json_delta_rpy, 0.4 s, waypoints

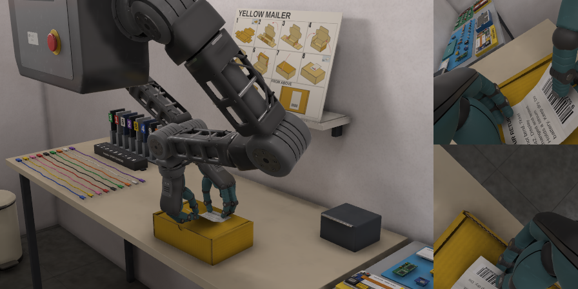R 264 -14 865, 72 13 -68, -67 -10 -74, 0, tips 14 40 124, 22 50 125, 6 50 125, -10 43 56. L 352 -5 846, 0 0 -100, -18 98 0, 37, tips 16 -20 125, 24 -72 125, 7 -72 125, -10 -40 66. Base. Camera -525 -1048 1440, 62 73 -29, 76 -65 -1

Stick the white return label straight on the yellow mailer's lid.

{"right": {"position": {"x": 2.8, "y": 0.2, "z": 4.0}, "grip": 0.08, "thumb": {"thumb_x": 0.3, "thumb_y": -8.3, "thumb_z": 0.3}, "index": {"index_x": 0.6, "index_y": 9.0, "index_z": 0.3}, "middle": {"middle_x": -0.2, "middle_y": 8.9, "middle_z": 0.8}, "ring": {"ring_x": 0.0, "ring_y": -0.5, "ring_z": 1.0}}, "left": {"position": {"x": -1.5, "y": 1.3, "z": -6.0}, "rotation": {"roll": -0.1, "pitch": 0.0, "yaw": 0.0}, "thumb": {"thumb_x": -0.9, "thumb_y": -1.6, "thumb_z": -0.5}, "index": {"index_x": 0.3, "index_y": -0.6, "index_z": 0.6}, "middle": {"middle_x": 0.0, "middle_y": -0.6, "middle_z": 0.5}, "ring": {"ring_x": 0.0, "ring_y": 0.1, "ring_z": 0.8}}, "base": {"forward": 0.0, "left": 0.3, "turn_left": 0.0}}
